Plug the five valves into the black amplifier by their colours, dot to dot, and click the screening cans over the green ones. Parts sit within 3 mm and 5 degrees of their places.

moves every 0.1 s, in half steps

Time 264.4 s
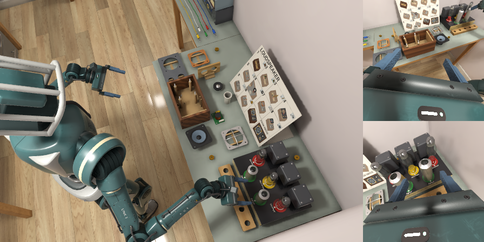C563 R545790309582557503503500400080e438765266 L411762433588548497485522404110e300777423

R461476502500494500500
R477488502
R491496502
hold
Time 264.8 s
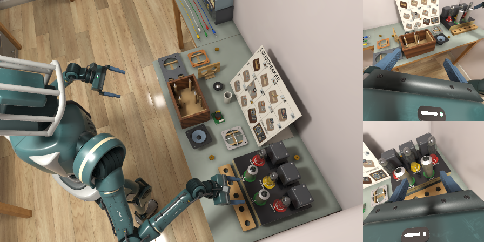C563 R539786309582557505506500400080e434763263 L411763433588548497485522404110e300777423

hold
hold
hold
hold
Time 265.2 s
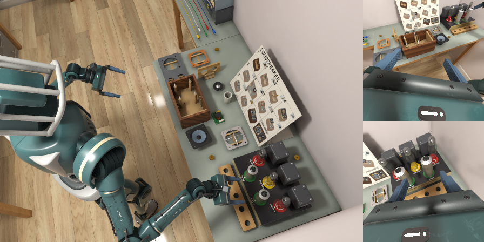C563 R539787309582557505506500400080e434763263 L411763433588548497485522404110e300777423

hold
hold
hold
